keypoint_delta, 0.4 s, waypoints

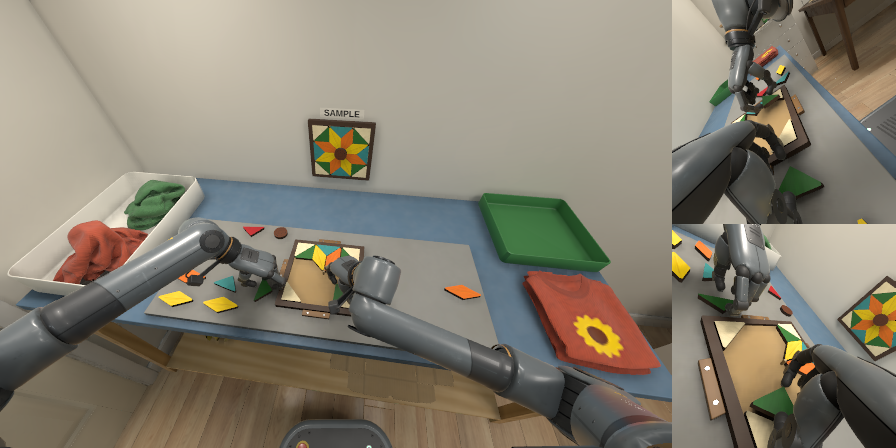R 14 589 320, 0 100 0, -45 0 89, 19, tips 17 22 108, 26 69 109, 6 45 64, -13 42 57. L -190 597 333, 0 100 0, -100 0 -4, 25, tips 17 -17 108, 27 -75 109, 6 -43 75, -13 -40 66. Base. Camera 631, 0 73 68, 100 0 0

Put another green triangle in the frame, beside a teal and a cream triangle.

R500503502493500513506500486t501507498i499493497m500500500r500499500 L501507500495499500504499500t500500500i500500500m500500500r500500499 B500500500
